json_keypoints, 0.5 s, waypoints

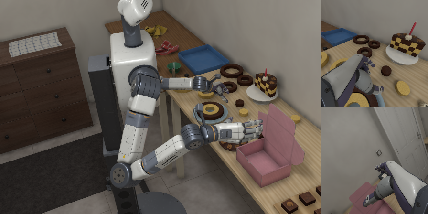R 414 -391 414, 70 66 -28, 71 -67 20, 96, tips 15 -12 123, 21 106 124, 4 106 125, -13 107 122, -28 104 102. L 532 244 81, 59 -22 -78, -36 -93 -1, 45, tips 15 -5 125, 15 -86 125, 7 -43 74, -10 -40 66, -21 -39 59. Base. Camera 37 -1410 1271, 6 81 -59, 99 -13 -9
{"right": {"points": [329.7, -469.9, 446.8, 372.2, -351.8, 401.8, 454.9, -429.7, 425.2], "thumb": [14.9, -12.0, 123.1], "index": [21.1, 105.6, 124.2], "middle": [3.9, 106.3, 125.3], "ring": [-12.6, 106.7, 121.6], "little": [-28.1, 104.4, 102.2]}, "left": {"points": [461.1, 270.6, 174.6, 519.8, 214.1, 80.7, 543.4, 274.3, 81.5], "thumb": [15.1, -4.9, 124.6], "index": [15.4, -86.0, 125.3], "middle": [6.5, -43.0, 73.8], "ring": [-9.9, -39.9, 65.9], "little": [-21.1, -38.9, 59.3]}, "base": [0.0, 0.0, 0.000]}

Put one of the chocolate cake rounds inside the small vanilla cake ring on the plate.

{"right": {"points": [329.5, -470.3, 446.5, 372.0, -352.2, 401.5, 454.7, -430.1, 424.9]}, "left": {"points": [509.9, 295.4, 139.8, 573.9, 232.5, 54.2, 600.2, 289.2, 55.1], "thumb": [15.1, -6.9, 124.7], "middle": [6.6, -43.3, 74.8], "ring": [-9.9, -40.6, 65.8], "little": [-21.2, -39.4, 59.5]}, "base": [0.0, 0.1, 0.000]}
